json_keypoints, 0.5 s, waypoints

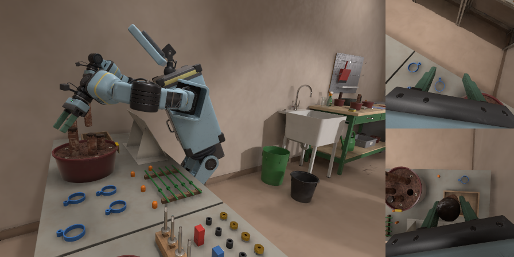R 608 -275 1170, 32 20 -93, 52 -86 0, 45. L 564 368 1077, 52 37 -76, 57 -82 -1, 64. Base. Camera 271 1249 1301, -24 -94 -25, -97 24 4
{"right": {"points": [569.5, -299.0, 1280.8, 590.8, -247.3, 1169.7, 624.7, -303.3, 1169.4]}, "left": {"points": [501.0, 323.0, 1168.7, 588.1, 333.3, 1076.6, 539.7, 402.4, 1077.1]}, "base": [0.0, 0.0, 0.000]}

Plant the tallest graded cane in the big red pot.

{"right": {"points": [574.5, -126.3, 1293.2, 586.4, -75.1, 1181.8, 625.8, -114.2, 1181.9]}, "left": {"points": [501.1, 323.8, 1168.3, 588.2, 334.1, 1076.2, 539.7, 403.2, 1076.7]}}
